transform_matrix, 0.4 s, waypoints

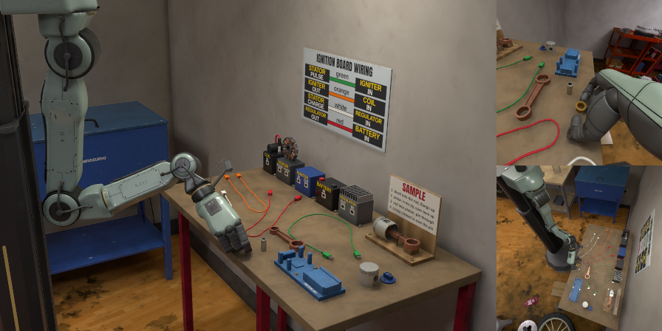R 475 -152 -1, 46 2 -89, 10 -99 3, 22, tips 23 26 129, 23 82 130, 8 52 87, -13 48 77. Base. Camera 217 -1505 734, 18 92 -35, 98 -19 0
matrix: 0.883 0.104 0.458 0.475 0.106 -0.994 0.022 -0.152 0.458 0.030 -0.889 -0.001; gripper: 0.022; thumb: 0.023 0.026 0.129; index: 0.023 0.082 0.130; middle: 0.008 0.052 0.087; ring: -0.013 0.048 0.077
base: 0.000 0.000 0.000

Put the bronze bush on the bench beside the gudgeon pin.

matrix: 0.883 0.104 0.458 0.474 0.107 -0.994 0.020 -0.152 0.458 0.031 -0.889 0.004; gripper: 0.023; thumb: 0.021 0.026 0.129; index: 0.023 0.083 0.130; middle: 0.008 0.052 0.090; ring: -0.013 0.048 0.079
